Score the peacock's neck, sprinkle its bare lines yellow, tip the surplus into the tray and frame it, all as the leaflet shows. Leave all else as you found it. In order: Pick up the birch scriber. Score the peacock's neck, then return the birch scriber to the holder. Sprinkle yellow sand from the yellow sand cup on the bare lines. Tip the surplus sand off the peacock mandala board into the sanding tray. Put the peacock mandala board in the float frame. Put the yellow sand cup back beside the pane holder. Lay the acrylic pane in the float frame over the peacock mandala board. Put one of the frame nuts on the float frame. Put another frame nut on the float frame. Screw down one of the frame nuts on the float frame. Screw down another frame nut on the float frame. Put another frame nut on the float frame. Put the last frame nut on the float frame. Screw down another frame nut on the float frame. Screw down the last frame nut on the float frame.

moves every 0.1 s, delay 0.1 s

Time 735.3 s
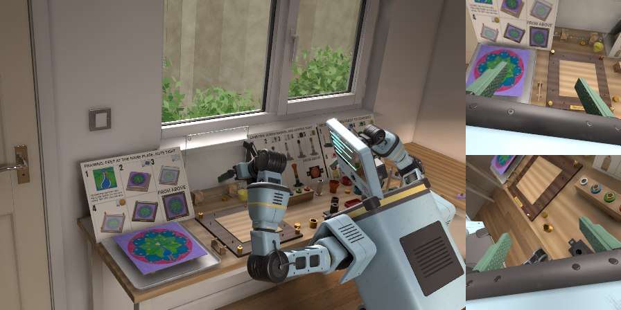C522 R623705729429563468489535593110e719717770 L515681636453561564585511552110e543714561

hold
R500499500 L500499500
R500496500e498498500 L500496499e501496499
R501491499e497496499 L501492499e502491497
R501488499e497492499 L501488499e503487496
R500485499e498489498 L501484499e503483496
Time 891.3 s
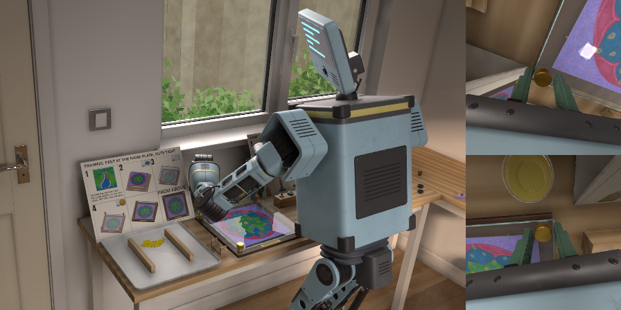C522 R546753741500600500558500581034e621681744 L487752702500600500583500443034e501703626

R500500500500467500500 L500500500500467500500
R500500500500488500500 L500500500500488500500
hold
L500500500
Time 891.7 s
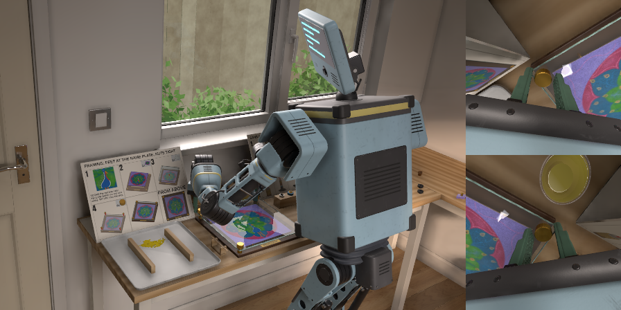C522 R546753741500600500522500598034e621680744 L487753702500600501598500481034e504705627

R499500500500504500466 L500500500500504500466
R499500500500523500500 L500500500500523500500
R500500500500544500500e501504498 L499500500500544500500e484488497
R500500499500554500500 L500500500500555500500
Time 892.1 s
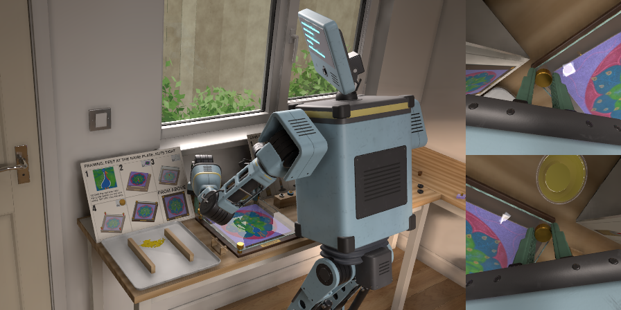C522 R546753741500600500544500590025e621681744 L487752702500600500591501458025e500702626

R500500499500556500500 L500500500500556500500
R500500499500557501500 L500500500500556500500
R500500500500556501500 L500500500500556500500e485485499
R500500500499556501500 L500500500500556500500
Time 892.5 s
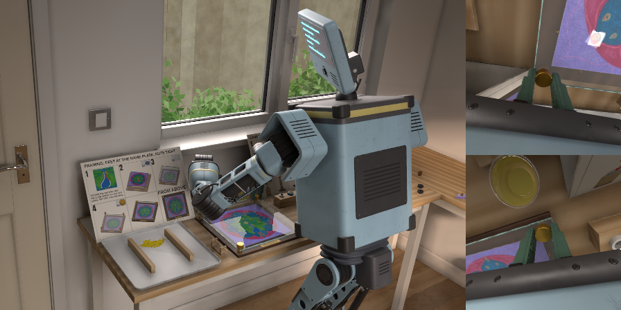C522 R545753741500600501596500529025e621685741 L487753702500600501531501405024e494697625

R500500500499557501500 L500500500500556500500
R501500500499556501500 L500500500500556500500
R501500500500556501500 L500500500500557500500
R501500500500556500500e501509494 L500500499500556500500
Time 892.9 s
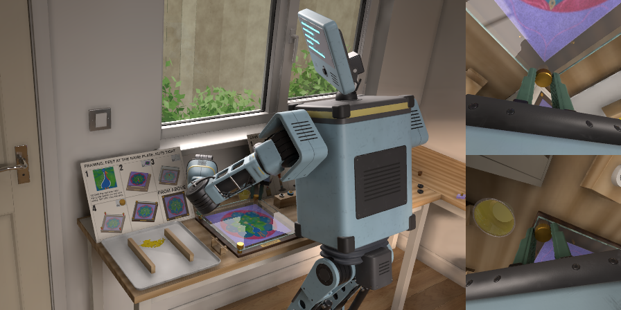C522 R545753741500600500586500448025e622690738 L487753702500600501450500414024e490692625

R501500500500556500500 L500500499500556500500
R501500500500556501500 L500500499499556500500e491487502
R501500500500556501500 L500500499499556500500
R501500500500557500500 L500500499500556500500
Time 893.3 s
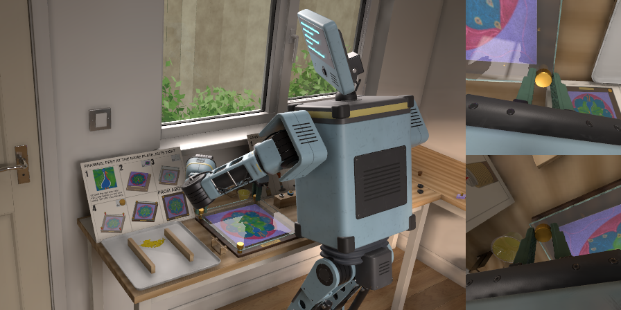C522 R545753741500600500520500402025e622694734 L487753702500600501402500479024e486687625

R501500500500557500500 L499500499500556500500
R501500500500557500500 L499500499499556500500
R502500500499556500500 L499500499499556500500
R502500500499556500500e499509488 L499500500500556500500
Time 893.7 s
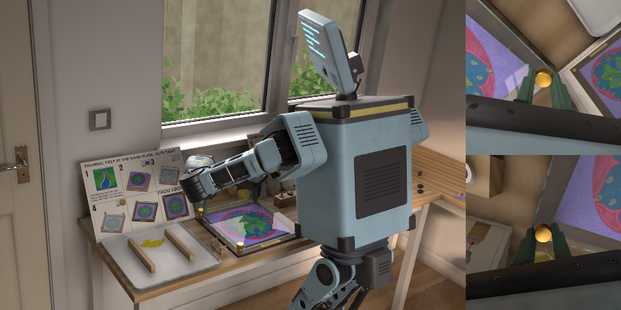C522 R545753741500600501440500420025e621699728 L487753702500600501418499558024e484683626

R502500500500557500500 L499500500500557500500
R501500499500557500500 L499500500500556500500e494488503
R501501499499556500500 L499500500500556500500
R501501499499556501500 L499500500500557500500
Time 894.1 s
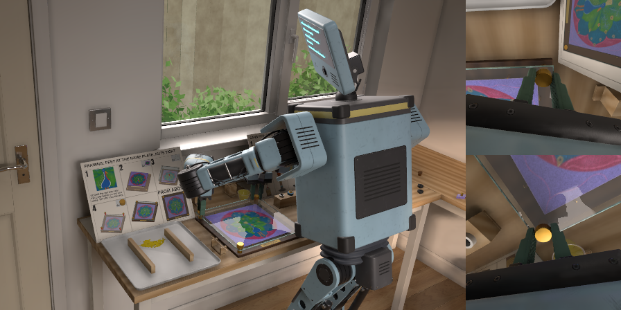C522 R545753741500600501400500491025e619702721 L487753702500600501488499599024e482679627

R502501500500556501500 L499500500500556500500
R502501500500556500500e496507483 L499500500500555500500
R502501500500556500500 L499500500500556500500
R502501500500556500500 L499500500500556500500
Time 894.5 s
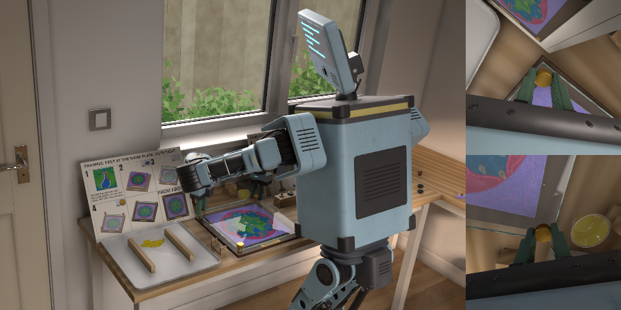C522 R545753741500600501426500567025e617705714 L487753702500600501565500576024e480676628

R502501500500553500500 L499500500500553500500
R502501500500533500500 L499500500500533500500
hold
R502501500500502500500
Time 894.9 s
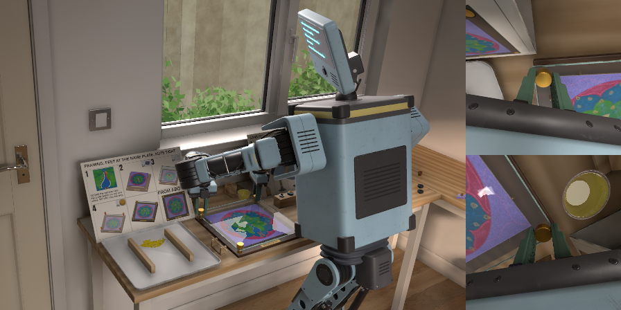C522 R545753741500600500477499597025e615706708 L487753702500600501597500524024e480674628

hold
R502501500500496500510 L499500500500496501510
R502501500500476499509e506499511 L499500500500477501500
R501501500500455499500 L500499501500456500500e501503500
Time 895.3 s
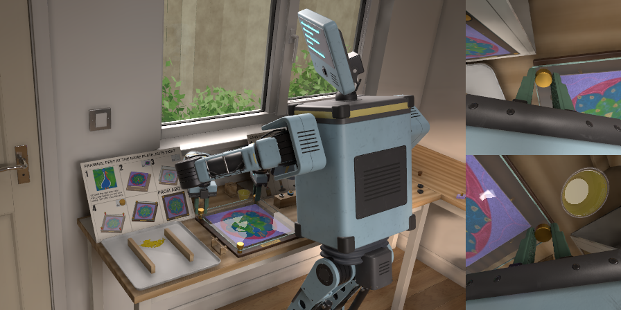C522 R545753741499600500473500596031e616706710 L487753702499600501595501530034e480675628

R501500501500445500500 L501500501500445500500
R500500501500443500500 L500500501500444500500
R500500501501443500500 L500500500500444500500
R499500500500443500500 L500500500500444500500
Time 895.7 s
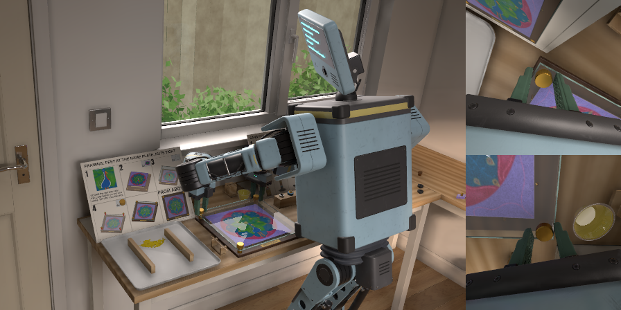C522 R546753741500600500412500548034e619704718 L487753702500600500546500589034e481678627

R500500500500443500500e507491520 L501500500500443500500
R500500500500444500500 L500500500500444501500
R500500500500445500500 L500500501500445501500
R499501500500444500500 L500501500500444500500e503507499
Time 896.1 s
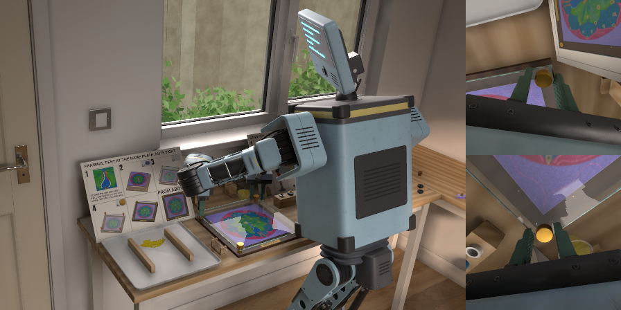C522 R546753741500600501406500466034e621701725 L487753702499600500465499594034e483681627

R500500500500444500500 L500500500500444500500
R500500500500444499500 L500500500500444500500
R500500500500444499500 L501500500500444500500
R500500500500444500500 L500500500500444500500
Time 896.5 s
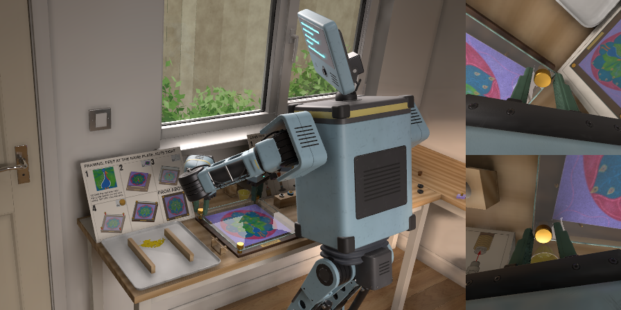C522 R546753741500600501462501408034e622697731 L487753702500600500407500537034e485685626

R500500500500444500500 L500500500500444501500
R500500500500444500500e501486513 L500500500500444501500
R500500500500444500500 L500500500500444500500
R500500501500443500500 L500501500500443500500
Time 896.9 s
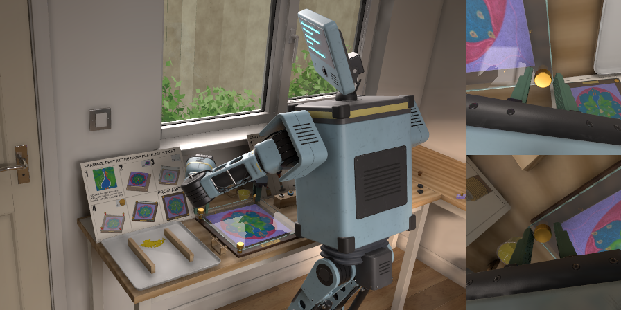C522 R546753741500600500542500409034e622691737 L487753702499600500410500456034e488689625

R500501499500444499500 L501502499500444500500e507510499
R500500500501445500500 L500500500500445500500
R500500500500444500500 L499500501500444500500
R500500501500443500500 L500500501500444501500
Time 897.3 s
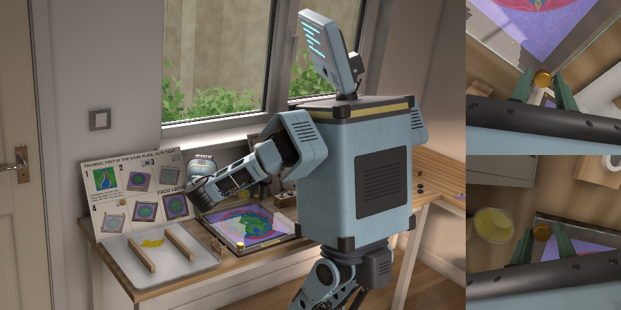C522 R545753741500600500595501470034e622687740 L487753702500600500472500404034e492694625

R500500501500444500500 L501500500500444501500
R500500500500444500500 L501500500500444500500e511511500
R500500500501444500500 L500500500500444500500
R500500500500444500500 L499500500500444501500
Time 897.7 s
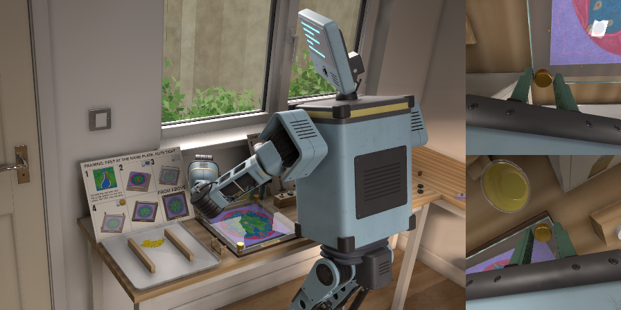C522 R546753741500600500586500551034e621683743 L487753702500600500553500415034e497699625

R500500500500444500500 L501501500500445501500
R500500500500448500500 L501500500500448500500
R500500500500466500500 L500500500500466500500
hold
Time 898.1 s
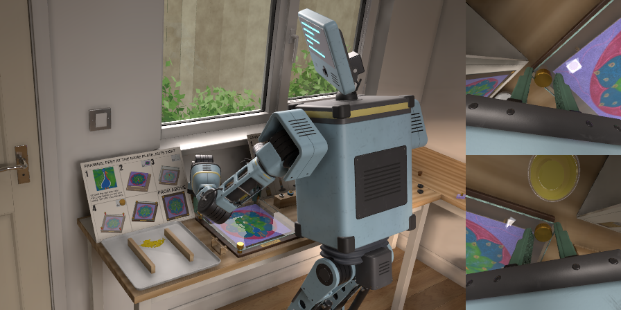C522 R546753741500600500526500597034e620680744 L487753702500600501597500476034e503705627

R500500499
hold
R500500500500500500500
hold
R500500500500513500466 L500500500500512500465e493495498
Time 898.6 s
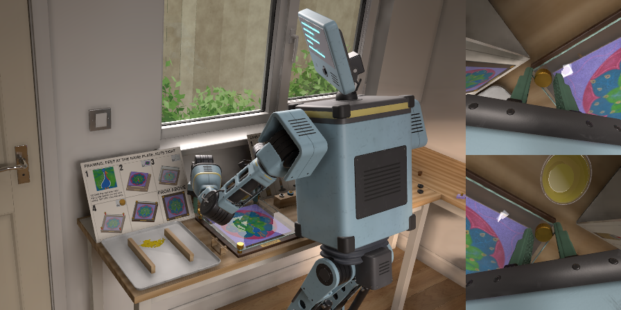C522 R546753741500600500522500598034e620680744 L487753702500600500598500480034e503705627

R500500500500535500500 L500500500500534500500
R500501500500550500500e500505497 L500500500500551500500
R500501500500556500500 L500500500500556500500
R500501500500556500500 L500500500500556499500
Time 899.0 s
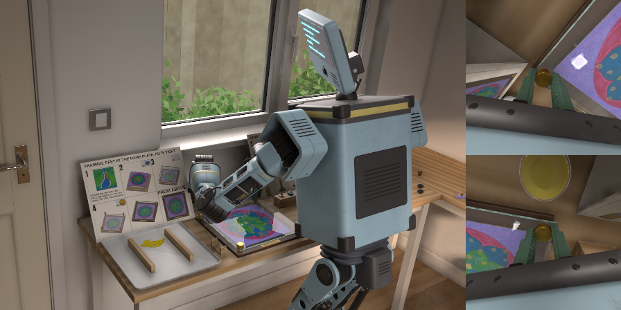C522 R546753741500600501569500573025e621682743 L487753702499600500574501432025e497700625

R500501500499556500500 L500500500500556499500
R500501500499556501500 L500500500500556500500e486486499
R500501500500556501500 L500500500500556500500
R500501500500556500500 L500500500500556500500
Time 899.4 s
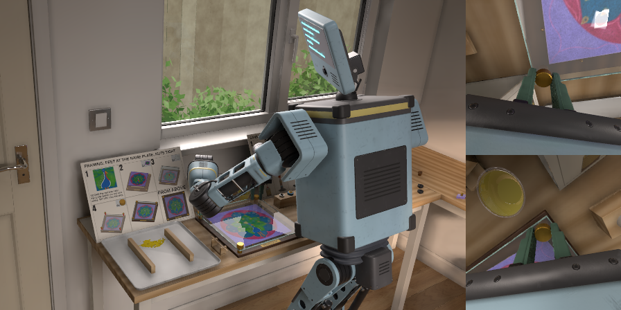C522 R545753741500600500600500498025e621687740 L487753702500600501500501400024e492694625

R501501500500557500500 L500500500499556500500
R501501500500556501500 L500500500499556500500
R501501500500556501500e502509493 L500500500500556500500
R501501500499556501500 L500500499500555500500
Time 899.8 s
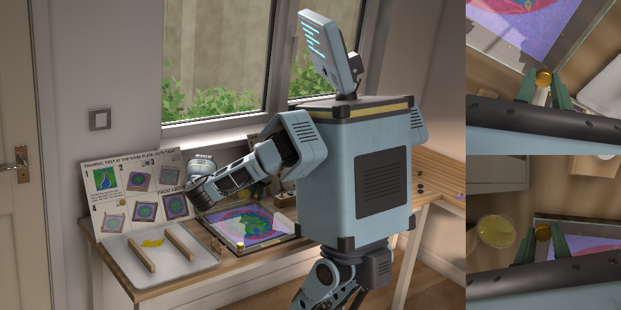C522 R545753741500600501566500425025e622691737 L487753702500600501426500433024e488690625

R501501500500557501500 L499500499500556500500e491487502
R501501500500556500500 L499500500499556500500
R502501500500557500500 L499500500499556500500
R502501500500557500500 L499500500500556500500
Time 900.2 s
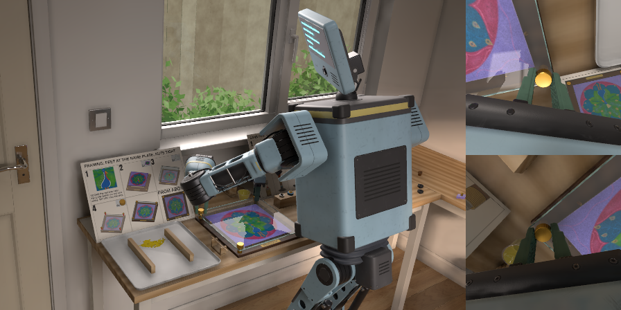C522 R545753741500600501489501401025e622695732 L487753702500600500400500510024e485685626

R501501500499557500500 L499500499500556500500
R501501499499558501500 L499500500500557500500
R501501500500557501500e500510487 L499500500500556500500
R501501500500556500500 L499500500500556500500
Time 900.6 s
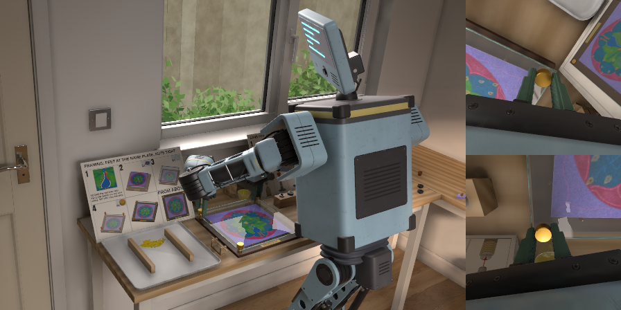C522 R545753741500600501419500442025e621700726 L487753702500600501440499580024e483681626

R501501499499556500500 L499500500500556500500e494489503
R501501499499556500500 L499500500500556500500
R501502499499556500500 L499500500500556500500
R501502499499556501500 L499501500500556500500
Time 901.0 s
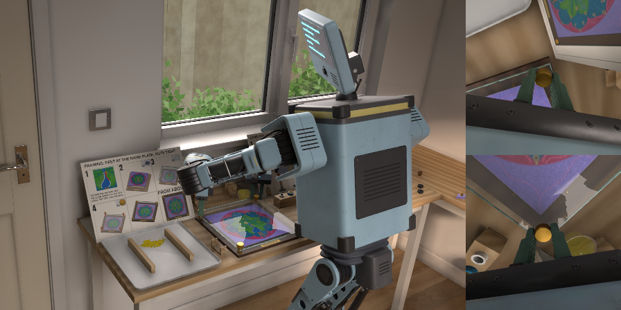C522 R545753741500600501402500522024e619703719 L487753702500600501520499598024e481678627

R501502500500556501500e496507483 L499501500500556500500
R501502500500557500500 L499501500500556500500
R501502500500557500500 L499501500500557500500
R501502500500544500500 L499501500500544500500
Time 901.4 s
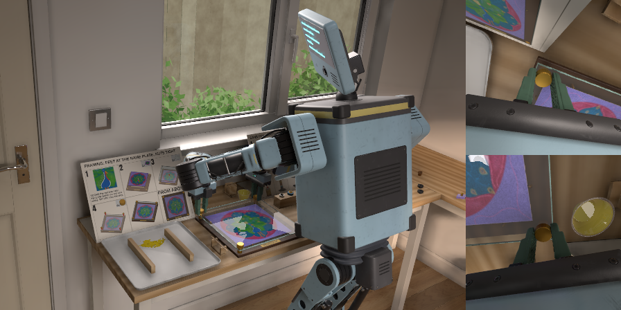C522 R545753741500600500450500587024e616705711 L487753702500600501586500552024e480675628

R501502500500522500500 L499501500500522500500
R501502500500507500500
hold
hold
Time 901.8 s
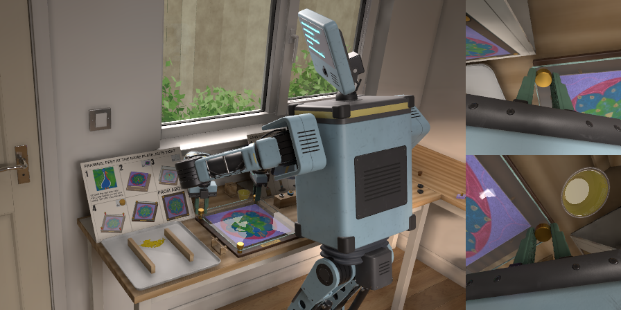C522 R545753741500600500478500598024e615706709 L487753702500600501597500524024e480674628

R501502500500477500510 L499501500500476500510e500500501
R501502500500455500500 L499501500500453500500
R501502500500445500500e511497520 L500501501500444500500
R501502500500444500500 L500501501500444501500
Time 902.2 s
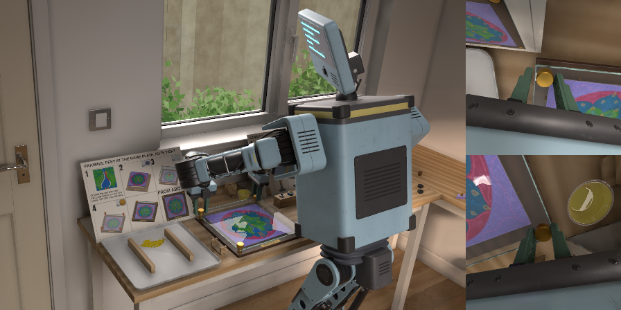C522 R545753741500600500449500586024e616705712 L487753702500600501584500554034e480675628

R501502499500444500500 L499501501500443501500
R501502499501444500500 L501501501500443500500
R501502500501444500500 L500501501500443500500
R501502503500445500500e506491520 L500501501500444501500
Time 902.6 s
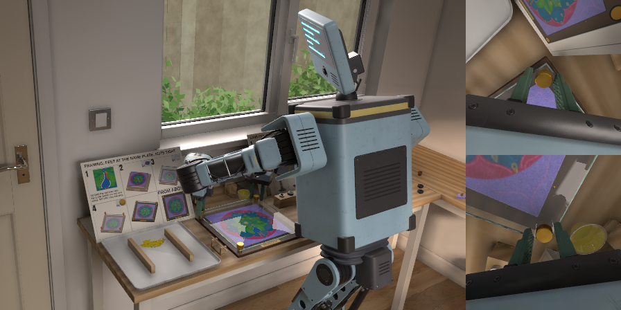C522 R545753740500600500401500513034e620703721 L487753702500600501506499600034e482679627

R501502503500444500500 L500501500499444501500
R500502503501444500500 L501501500500444500500
R500502501501445500500 L500501500500444500500
R500501502500445500500 L500501501500444500500e504507499
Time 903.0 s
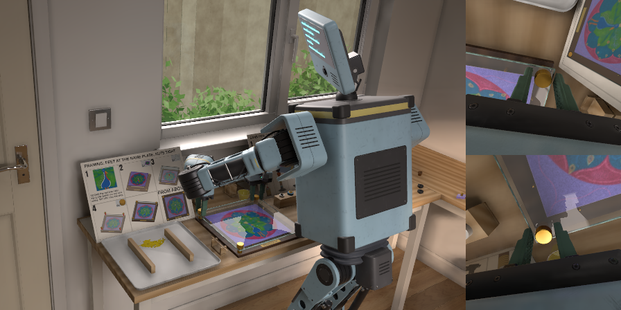C522 R546753741500600501422500437035e621699728 L487753702500600501430499571034e484683626

R500502500500445500500 L500501500500444500500
R500502500500445500500 L500501499500444500500
R500501500500445500500 L500501499500444500500
R500501501501445500500 L500501499500444500500
